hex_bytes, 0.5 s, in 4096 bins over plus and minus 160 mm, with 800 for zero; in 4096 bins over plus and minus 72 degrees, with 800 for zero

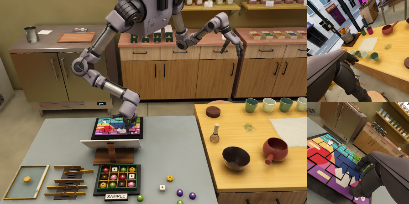R -154 913 1071, 0 100 1, -2 -1 100, 54, tips 15 12 124, 24 81 126, 5 81 125, -11 40 65, -27 38 59. L 485 642 1454, 0 100 0, -83 0 56, 96, tips 15 12 123, 26 -105 124, 5 -106 125, -16 -106 122, -40 -102 103. Base. Camera 953, -1 57 82, 100 1 0

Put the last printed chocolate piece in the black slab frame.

7FF80C6E18147FE8006FA80080080080080080080080080080380080D800800800800800800800800800000800800800800800800800800800800800800800800800800800800
